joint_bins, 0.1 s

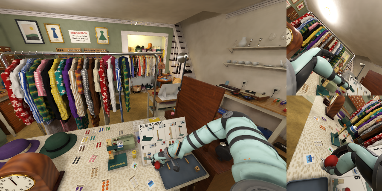R joints 66 76 -113 108 4 -6 78, 380 -287 133, 0 3 -100, 71 70 2, 31, tips 12 17 104, 20 61 105, 5 61 105. L joints -11 42 -26 104 -1 43 92, 348 181 266, 21 -96 17, -92 -25 -30, 81, tips 13 10 103, 18 -89 104, 3 -89 105. Torso joints 373. Base. Camera 87 -40 779, 82 -40 -41, -43 -90 1

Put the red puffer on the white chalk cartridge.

146 122 118 133 139 111 150 51 128 128 128 128 128 128 128 128 128 128 129 129 130 129 127 129 255 128 128 128 128 128 128 128 128 128 126 128 128 128
